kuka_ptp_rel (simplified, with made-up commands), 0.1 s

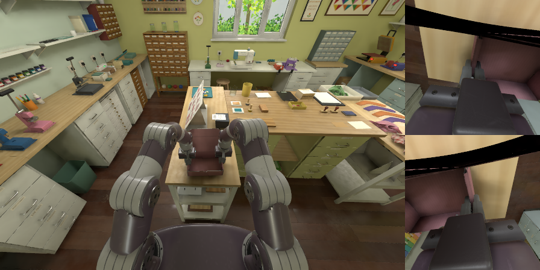R joints -9 51 3 89 0 36 6, 519 -119 59, 1 0 -100, 3 -100 0, 8. L joints -12 44 20 78 0 38 14, 512 90 51, 1 0 -100, 3 -100 0, 10. Torso joints 770. Base. Camera 21 0 769, 72 0 -70, 0 -100 0

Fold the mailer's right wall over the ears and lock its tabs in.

R: GRIP(0.0)
L: GRIP(8.2)
